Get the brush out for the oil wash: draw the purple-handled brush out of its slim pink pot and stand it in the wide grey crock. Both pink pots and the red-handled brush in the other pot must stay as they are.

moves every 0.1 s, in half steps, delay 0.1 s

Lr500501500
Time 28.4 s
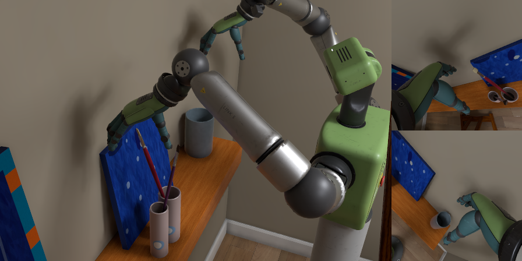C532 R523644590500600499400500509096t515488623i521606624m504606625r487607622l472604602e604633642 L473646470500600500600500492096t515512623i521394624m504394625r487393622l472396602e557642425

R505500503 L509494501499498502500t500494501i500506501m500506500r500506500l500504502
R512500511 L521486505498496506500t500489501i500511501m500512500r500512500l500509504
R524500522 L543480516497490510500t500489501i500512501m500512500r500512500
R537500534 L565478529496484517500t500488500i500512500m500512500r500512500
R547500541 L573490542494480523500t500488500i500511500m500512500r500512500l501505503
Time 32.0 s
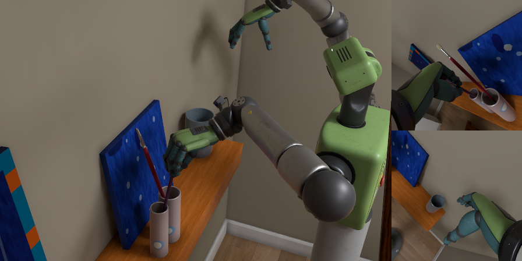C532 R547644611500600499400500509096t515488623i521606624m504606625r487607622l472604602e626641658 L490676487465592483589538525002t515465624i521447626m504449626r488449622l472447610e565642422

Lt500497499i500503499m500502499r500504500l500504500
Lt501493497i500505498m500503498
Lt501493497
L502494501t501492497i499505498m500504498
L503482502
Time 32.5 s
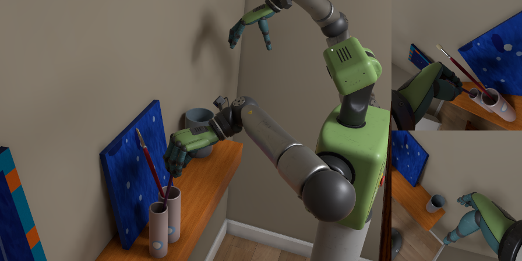C532 R547644611500600499400500509096t515488623i521606624m504606625r487607622l472604602e626641658 L490676487465592483589538525000t516462624i521450625m504449625r488453622l472451610e565642422

L505460503t500493498
L508438506
L510418507499500502500
L511404508
L512398511
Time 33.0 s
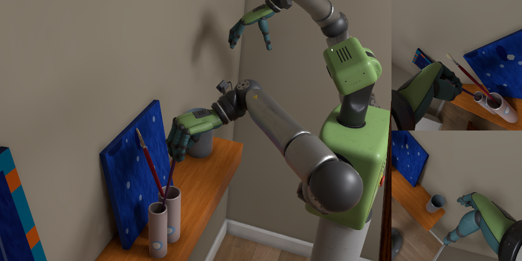C532 R547644611500600499400500509096t515488623i521606624m504606625r487607622l472604602e626641658 L492663488465592483589539525000t516461623i521450625m503450625r488453622l472451610e569637425

L512396511e500474524
L514400505500504500500e494486515
L517408497501510498500e504492508
L532424496504520498500
L547444499507530497500
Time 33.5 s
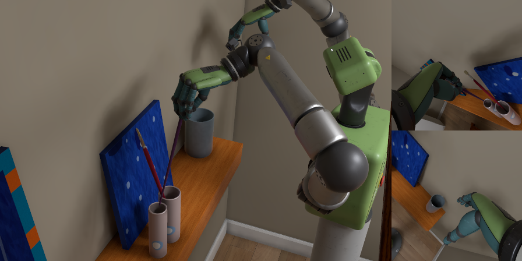C532 R547644611500600499400500509096t515488623i521606624m504606625r487607622l472604602e626641658 L496635490465592485590538522000t516461623i521450625m503450625r488453622l472451610e571630430

L555462505507534497500
L559474517507534497500
L557482533508534499500
L553486546510536497500
L545494554508536499500
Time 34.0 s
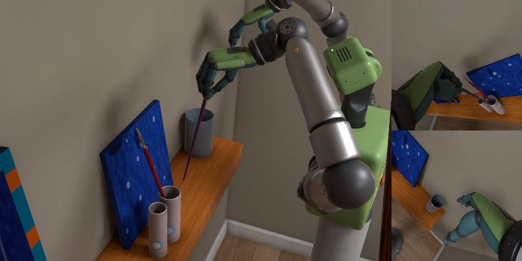C532 R547644611500600499400500509096t515488623i521606624m504606625r487607622l472604602e626641658 L510624495464593502593536495000t516461623i521450625m503450625r488453622l472451610e573636424

L538498564509536501500
L530502575510534500500
L523506588512536501500
L514510594510534503500
L508514599509532504500
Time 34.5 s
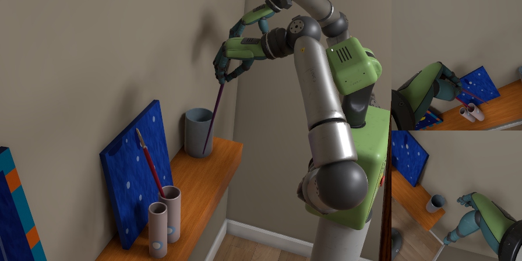C532 R547644611500600499400500509096t515488623i521606624m504606625r487607622l472604602e626641658 L520624512467592520588537470000t516461623i521450625m503450625r488453622l472451610e569636425

L500516603509530504500
L494518604509530504500
L492520605508528506500
L488522602508524506500
L488524602508522506500e464474548
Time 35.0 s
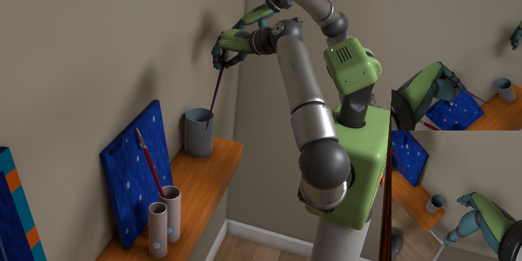C532 R547644611500600499400500509096t515488623i521606624m504606625r487607622l472604602e626641658 L521627540472589536574544449000t516461623i521450625m503450625r488453622l472451610e562630433

L488526600508522506500
L490528593507520505500
L492526583507516505500e462484549
L496522561505512503500e458496539
L497516539503508502500e467502526
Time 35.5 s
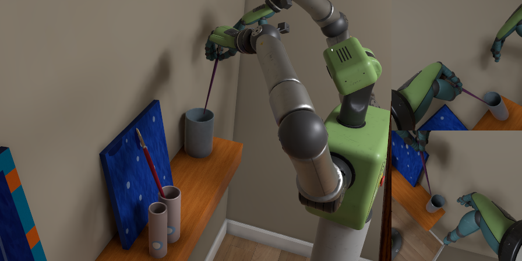C532 R547644611500600499400500509096t515488623i521606624m504606625r487607622l472604602e626641658 L519634570476585547559551438000t516461623i521450625m503450625r488453622l472451610e553624447

L499508522e482502514
hold
hold
hold
hold
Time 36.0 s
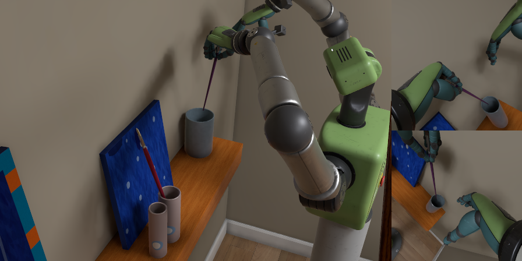C532 R547644611500600499400500509096t515488623i521606624m504606625r487607622l472604602e626641658 L519637576477584549557552436000t516461623i521450625m503450625r488453622l472451610e548624451

L499502502
L490510510502502501500
L483524517503504500500e473510510
L480552518e460520508
L482578514503504500500
